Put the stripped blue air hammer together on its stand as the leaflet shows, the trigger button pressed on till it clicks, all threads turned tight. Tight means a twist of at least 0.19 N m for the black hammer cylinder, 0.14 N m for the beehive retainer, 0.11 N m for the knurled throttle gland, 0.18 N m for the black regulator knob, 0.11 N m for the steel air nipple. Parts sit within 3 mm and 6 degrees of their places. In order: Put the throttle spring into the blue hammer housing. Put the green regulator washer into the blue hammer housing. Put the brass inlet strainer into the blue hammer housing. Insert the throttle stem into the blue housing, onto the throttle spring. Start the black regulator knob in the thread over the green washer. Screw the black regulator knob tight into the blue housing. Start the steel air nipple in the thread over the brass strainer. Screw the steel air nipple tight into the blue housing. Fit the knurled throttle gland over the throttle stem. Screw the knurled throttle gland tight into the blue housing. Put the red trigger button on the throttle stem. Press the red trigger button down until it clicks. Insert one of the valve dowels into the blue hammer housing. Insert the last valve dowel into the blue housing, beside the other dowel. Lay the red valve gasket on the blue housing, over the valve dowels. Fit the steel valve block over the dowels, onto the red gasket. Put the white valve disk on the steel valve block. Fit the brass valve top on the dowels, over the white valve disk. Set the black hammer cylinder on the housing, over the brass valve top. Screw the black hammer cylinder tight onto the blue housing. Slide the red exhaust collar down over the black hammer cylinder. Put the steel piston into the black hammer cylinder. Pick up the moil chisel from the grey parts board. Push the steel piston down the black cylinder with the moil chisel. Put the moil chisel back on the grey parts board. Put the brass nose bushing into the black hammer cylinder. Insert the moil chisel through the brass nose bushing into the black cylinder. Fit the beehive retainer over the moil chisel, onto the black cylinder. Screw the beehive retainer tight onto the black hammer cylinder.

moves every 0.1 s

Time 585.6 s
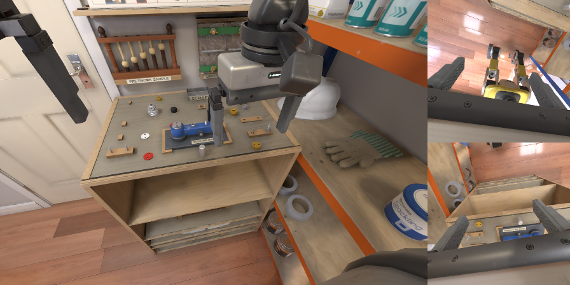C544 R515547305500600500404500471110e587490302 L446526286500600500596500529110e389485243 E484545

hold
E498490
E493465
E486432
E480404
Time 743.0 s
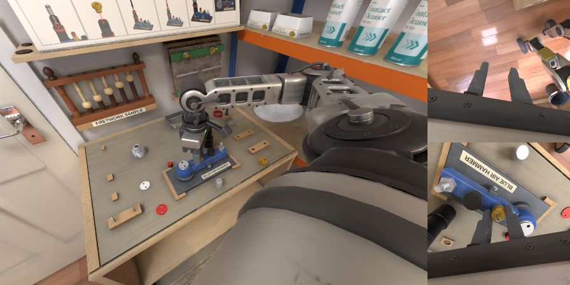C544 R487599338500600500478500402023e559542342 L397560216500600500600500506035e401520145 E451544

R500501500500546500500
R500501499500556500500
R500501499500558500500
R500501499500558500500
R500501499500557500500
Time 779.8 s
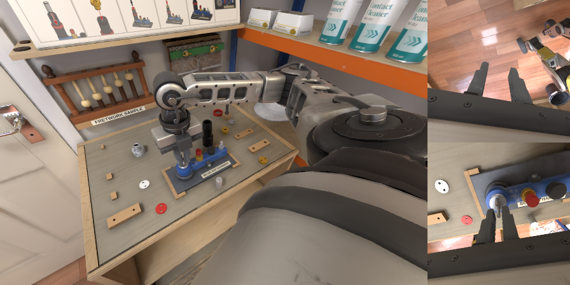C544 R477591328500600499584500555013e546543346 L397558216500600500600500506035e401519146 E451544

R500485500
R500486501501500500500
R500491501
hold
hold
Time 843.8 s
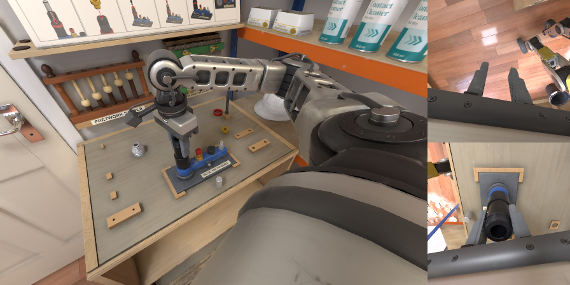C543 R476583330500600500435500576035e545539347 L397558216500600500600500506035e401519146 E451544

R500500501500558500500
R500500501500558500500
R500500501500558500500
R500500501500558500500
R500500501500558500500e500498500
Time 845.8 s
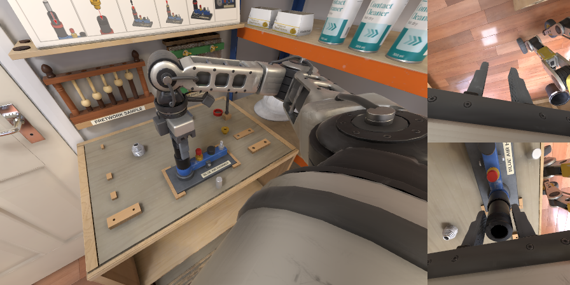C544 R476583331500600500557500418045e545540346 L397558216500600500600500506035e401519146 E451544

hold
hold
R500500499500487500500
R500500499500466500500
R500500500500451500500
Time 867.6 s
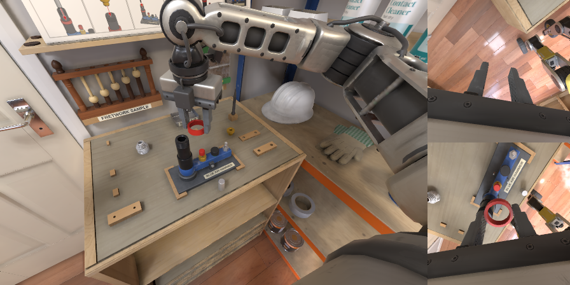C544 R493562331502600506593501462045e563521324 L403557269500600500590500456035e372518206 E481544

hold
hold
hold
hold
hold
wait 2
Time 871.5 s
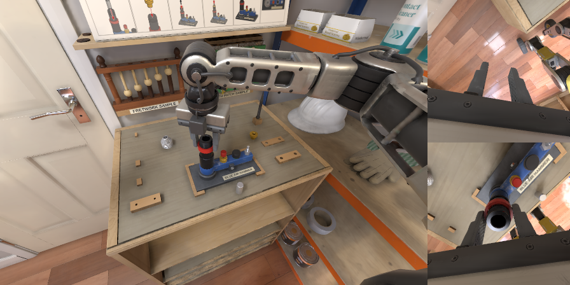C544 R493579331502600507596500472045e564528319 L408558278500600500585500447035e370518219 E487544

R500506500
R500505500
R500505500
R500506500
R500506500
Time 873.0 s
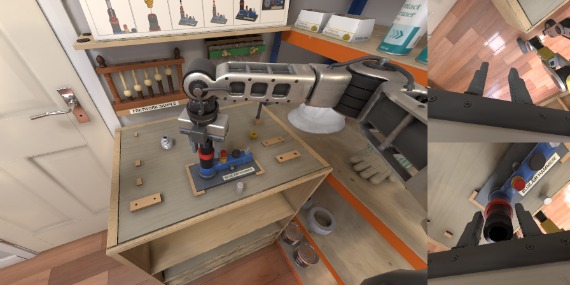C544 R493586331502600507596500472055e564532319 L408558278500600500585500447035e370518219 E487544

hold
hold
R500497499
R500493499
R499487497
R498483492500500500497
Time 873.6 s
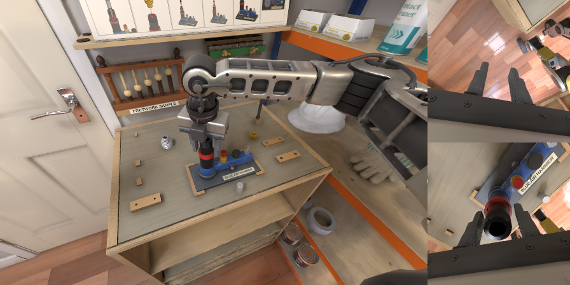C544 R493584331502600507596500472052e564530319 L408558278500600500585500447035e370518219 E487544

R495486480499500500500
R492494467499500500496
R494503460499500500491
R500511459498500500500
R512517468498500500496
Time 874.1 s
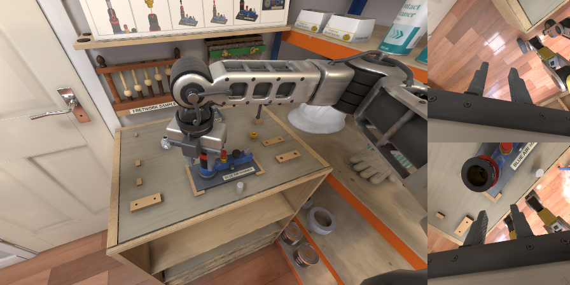C544 R491581314502600505596500471040e562530319 L408558278500600500585500447035e370518219 E487544

R525520485498500501500
R535521501497500501495
R541520514
R541519518498500500500
R537520515498500500500e537503484
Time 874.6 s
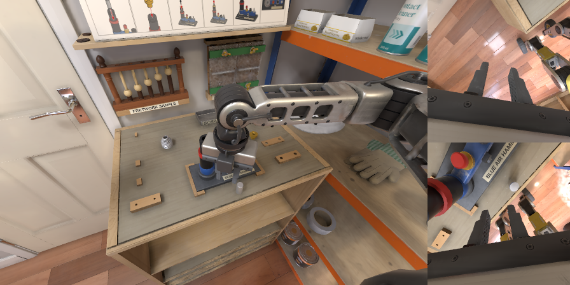C544 R509592314501600502596500471031e581536313 L408558278500600500585500447035e370519219 E487544

R528518509
R516513505
R507508501499499500500
R502504500
R501501500500500500500
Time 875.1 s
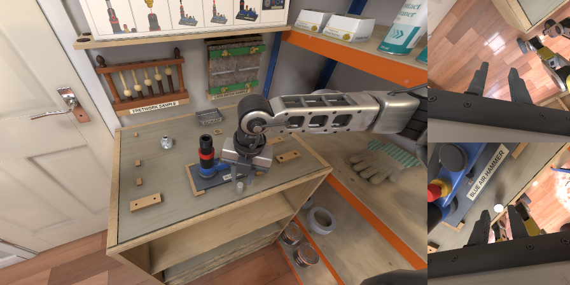C544 R518598317500600500596500472031e589537309 L408558278500600500585500447035e370518219 E487544

hold
hold
hold
R499504500
R499508500
R499512500
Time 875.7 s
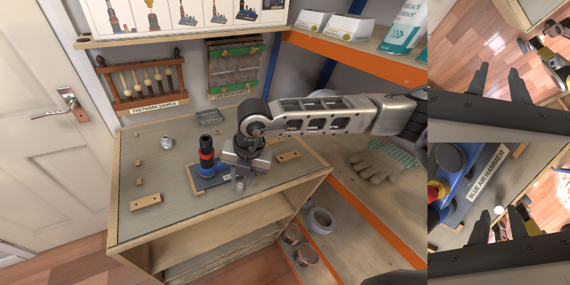C544 R517601317500600500596500472031e589538309 L408558278500600500585500447035e370518219 E487544

R499513499
R499510499
R500505500
hold
hold
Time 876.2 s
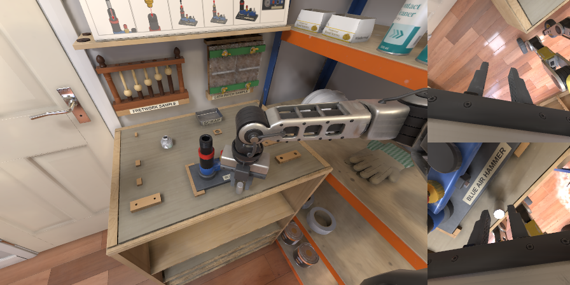C544 R517604317500600500596500472031e588540309 L408558278500600500585500447035e370518219 E487544

R500500500500501500478
hold
hold
hold
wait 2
R500494500500499500500
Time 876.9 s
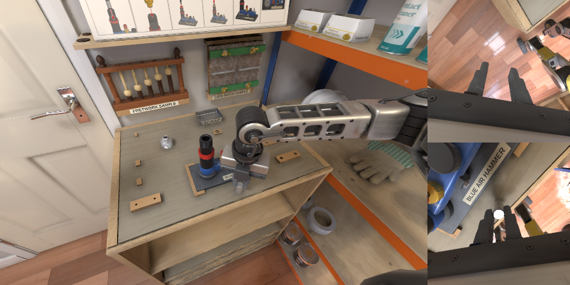C544 R517604317500600500596500471018e588540309 L408558278500600500585500447035e370518219 E487544

R499487501
R495474503500498500500
R492462505500496500500
R489453507500495500500
R486449509500494500500
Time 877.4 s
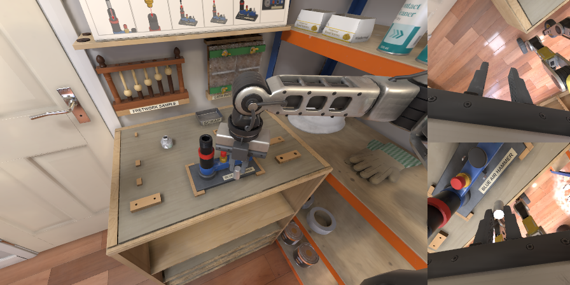C544 R514588319500600500597500476018e586533311 L408558278500600500585500447035e370518219 E487544

R483448510500492500500
R480449511500490500500e479472509
R476453514500489500500
R473460517500488500500
R471474518500487500500
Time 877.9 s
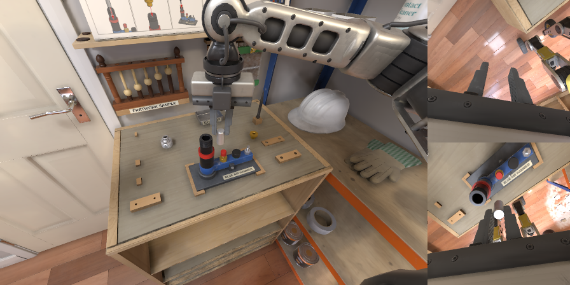C544 R501560327500600500600500498018e573520317 L408558278500600500585500447035e370518219 E487544

R472488517500487500500
R480499513500490500500
R489505508501494500500
R496505503
hold
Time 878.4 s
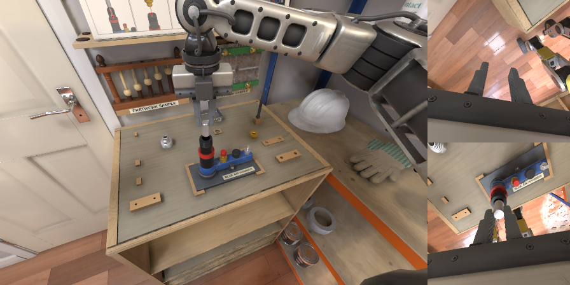C544 R493560332501600500599499511018e563519319 L408558278500600500585500447035e370518219 E487544

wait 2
R500500500
R500502499500500501500
R500504499
R500505499499500501500
R500505499
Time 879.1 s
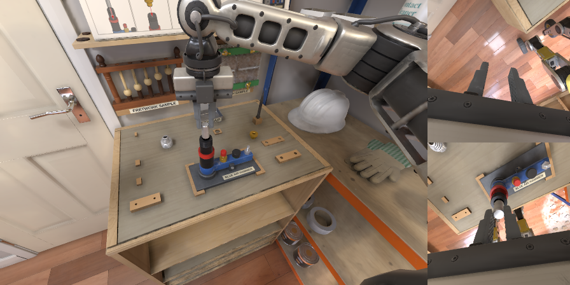C544 R493561331499600500599501511018e563520319 L408558278500600500585500447035e370518219 E487544

R500505500
R500505500
R500505500
R500506500
R500507500
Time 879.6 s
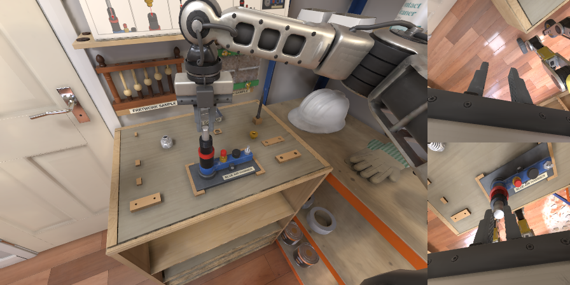C544 R493564331499600500599501511018e564521319 L408558278500600500585500447035e370518219 E487544

R500507499
R500507499
R500507500
R500507500
R500508499
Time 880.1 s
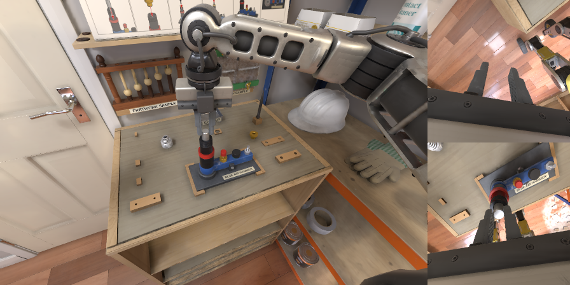C544 R493567331499600500599501511018e564522319 L408558278500600500585500447035e370518219 E487544

R500508499
R500508500
R500507500
R500507499
hold
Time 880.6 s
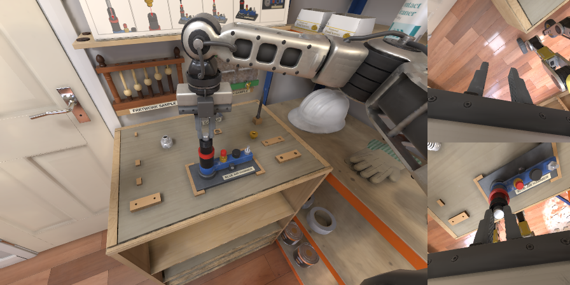C544 R493569331499600500599501511018e564524319 L408558278500600500585500447035e370518219 E487544

hold
R500502500
hold
R500500500500500500500
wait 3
R500500500500500500510
R500500500500500500507
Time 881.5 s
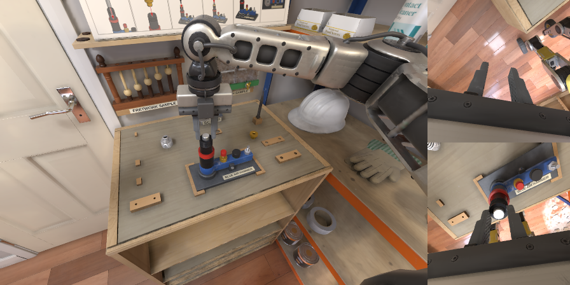C544 R493570331499600500599501511028e564524319 L408558278500600500585500447035e370518219 E487544

hold
R500496500
R500491500
R502483503
R506477507501500500500
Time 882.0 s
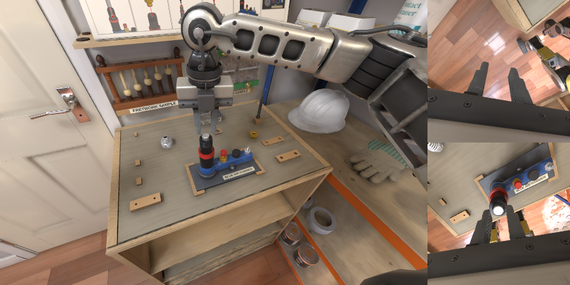C544 R494565332499600500599501511025e564522319 L408558278500600500585500447035e370518219 E487544

R514481518502500500500
R522489530503500500500
R529497540504500500500
R534501545505500501500
R536504547506500501500
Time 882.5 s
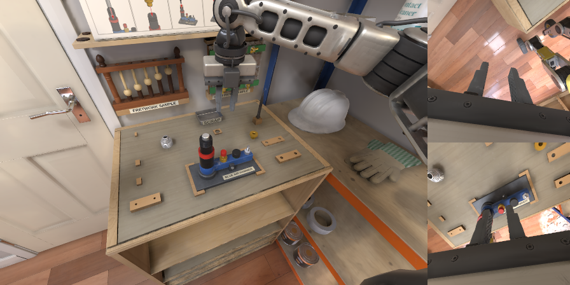C544 R506561349498600506599501511025e572520317 L408558278500600500585500447035e370518219 E487544

R536505547506500500500
R535505547506500500500
R534504547506501500497
R535504547506501500500
R535504547506500500500
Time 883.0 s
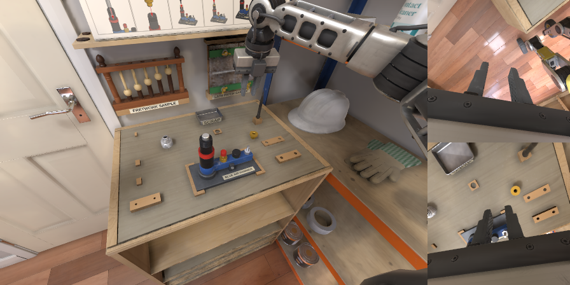C544 R527563377498598517599500510022e577522315 L408558278500600500585500447035e370518219 E487544

R535504548506500500500
R534504548506500500500
R531506543505500500500
R527507538505500500500
R519507527504500500500
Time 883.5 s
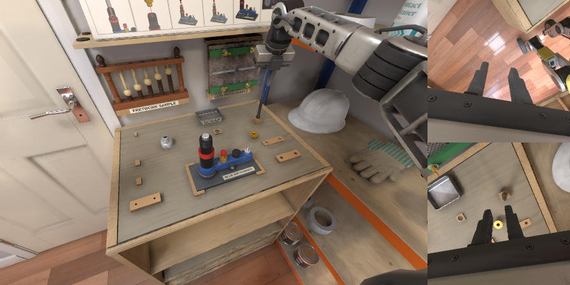C544 R545566400498597526599500510022e570523318 L408558278500600500585500447035e370518219 E487544

R510507515
R503505507502500500500
hold
hold
hold
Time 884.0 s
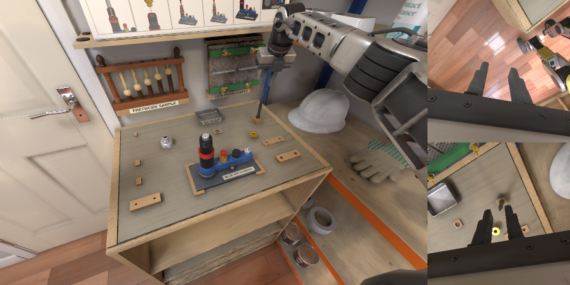C544 R546568403497596528599500511022e567523318 L408558278500600500585500447035e370518219 E487544

R499505499
R500512499500500501500
R500521499
R500527499
R500530500
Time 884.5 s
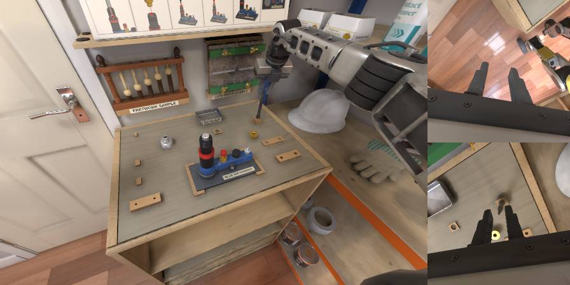C544 R546578402497596528599500511022e569528318 L408558278500600500585500447035e370518219 E487544

R500530500
R500529500
R500526500
R500518500
R500510500
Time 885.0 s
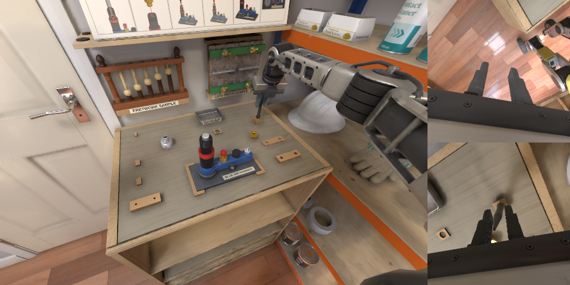C544 R546591402497596528599500511022e568534318 L408558278500600500585500447035e370518219 E487544

hold
hold
R500500500500500500478
hold
hold
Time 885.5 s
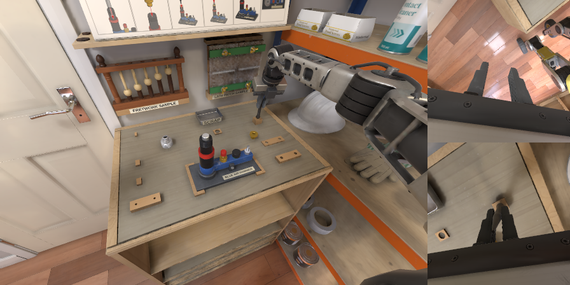C544 R546592402497596528599500511012e568535318 L408558278500600500585500447035e370518219 E487544

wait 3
R500495500
R500489500
R500480500
R499474499
R496470494
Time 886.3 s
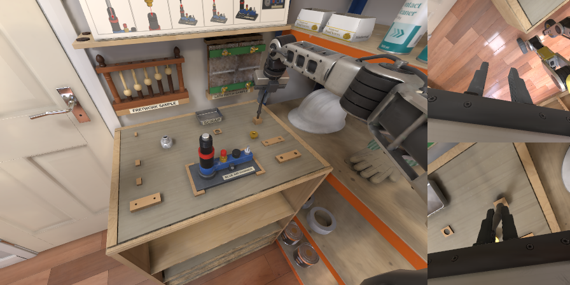C544 R546584402497596528599500511012e569531318 L408558278500600500585500447035e370518219 E487544

R491468489
R485467480
R479468472
R475469467
R472470464499500500500
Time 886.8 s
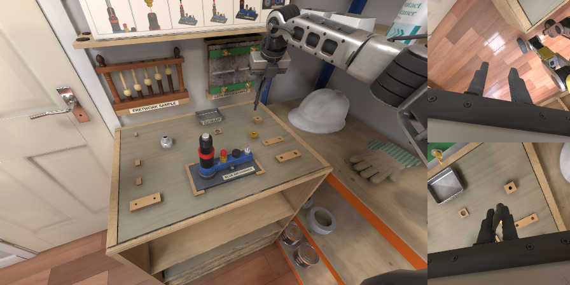C544 R537567390497596528599500511012e578524315 L408558278500600500585500447035e370518219 E487544

R471471463
R471473462
R471475461e501485498
R470477460
R469479460
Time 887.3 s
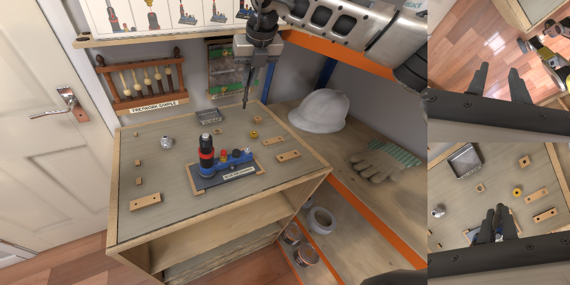C544 R522552369497596528599500510012e580517313 L408558278500600500585500447035e370518219 E487544

R468482459
R467484459
R467487458
R467490458500500500500
R468493458
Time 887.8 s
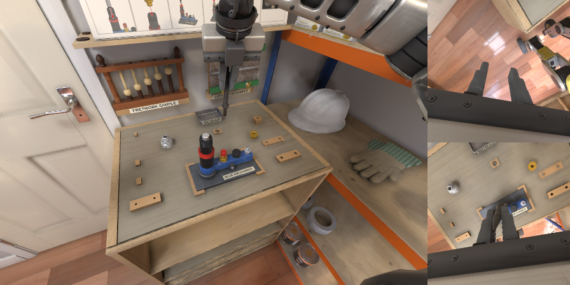C544 R504544347497596528599500510012e573512315 L408557278500600500585500447035e370518219 E487544

R471497462e479489503
R476501468e484485500
R484505478e489488499
R491505488
R496503496
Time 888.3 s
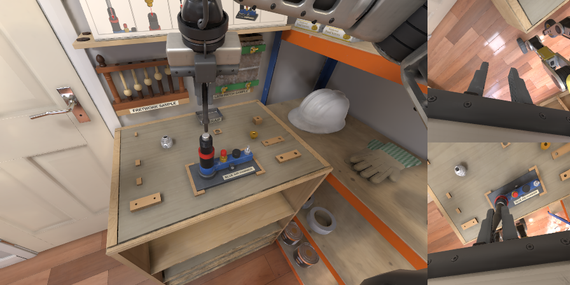C544 R493545332497596528599500510012e566507315 L408558278500600500585500447035e370518219 E487544

hold
hold
hold
R501503500
R502507499
R502510499
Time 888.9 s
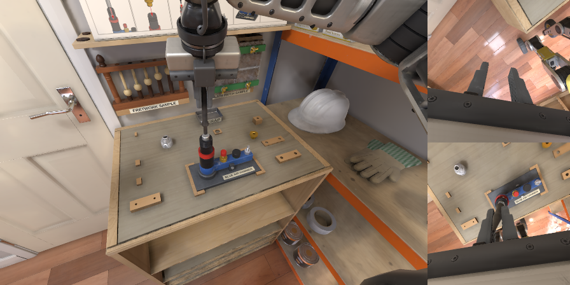C544 R493547332497596528599500510012e566507316 L408558278500600500585500447035e370518219 E487544

R500512500
R500513500
R500515500
R500515500500500500500
R500515500
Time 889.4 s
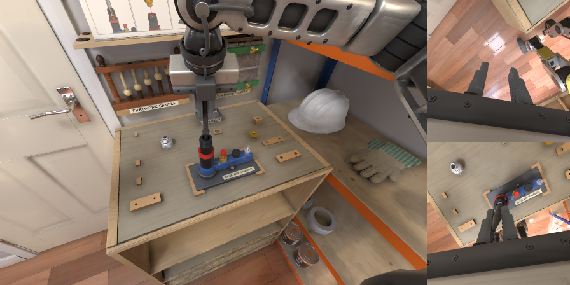C544 R493553331497596528599500510012e567511316 L408558278500600500585500447035e370518219 E487544

R500514500
R500512500
hold
R500505500
hold
hold
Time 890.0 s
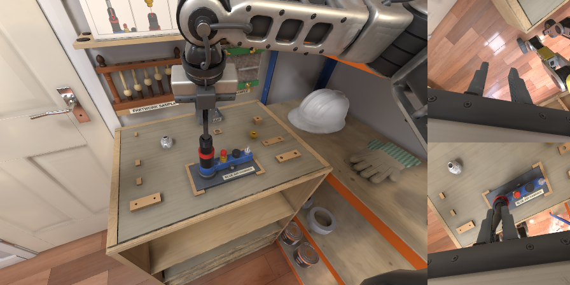C543 R493557331497596529599500510012e567512317 L408558278500600501585500447035e370518219 E487544

R500500501
R500493501
R500481500
R500470500
R502467503
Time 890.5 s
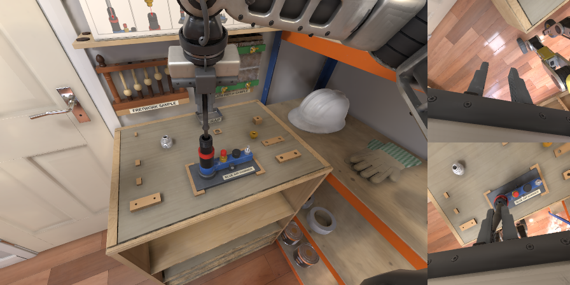C544 R493548332497596528599500511012e566509316 L408558278500600500585500447035e370518219 E487544

R506469508
R514480519
R522492530
R529504538
R533512543
